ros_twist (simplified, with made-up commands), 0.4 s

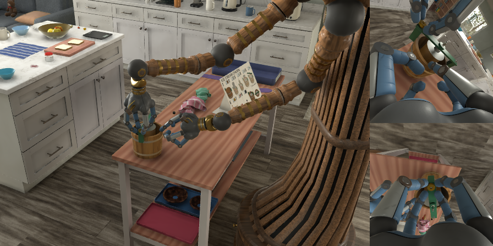R 779 19 830, -1 -4 -100, 47 -88 3, 31, tips 0 -25 179, 25 0 179, 0 25 179, -26 0 179. L 683 -43 786, 92 -25 -31, 30 -8 95, 15, tips 0 0 179, 34 0 132, 0 -34 132, -34 0 132. Base. Camera 615 1502 1714, -2 -87 -50, -100 1 2

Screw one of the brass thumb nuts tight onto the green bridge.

right_twist: {linear: {x: 0.000, y: -0.001, z: -0.003}, angular: {x: -0.06, y: 0.12, z: 1.87}}
right_gripper: {position: 0.032}
right_thumb: {thumb_x: 0.000, thumb_y: -0.003, thumb_z: 0.001}
right_index: {index_x: 0.000, index_y: 0.000, index_z: 0.000}
right_middle: {middle_x: 0.000, middle_y: 0.000, middle_z: 0.000}
right_ring: {ring_x: 0.000, ring_y: 0.000, ring_z: 0.000}
left_twist: {linear: {x: 0.000, y: 0.000, z: 0.000}, angular: {x: 0.00, y: 0.00, z: 0.00}}
left_gripper: {position: 0.012}
left_thumb: {thumb_x: 0.000, thumb_y: 0.000, thumb_z: 0.000}
left_index: {index_x: 0.000, index_y: 0.000, index_z: 0.000}
left_middle: {middle_x: 0.000, middle_y: 0.000, middle_z: 0.000}
left_ring: {ring_x: 0.000, ring_y: 0.000, ring_z: 0.000}
cmd_vel: {linear: {x: 0.000, y: 0.000}, angular: {z: 0.000}}
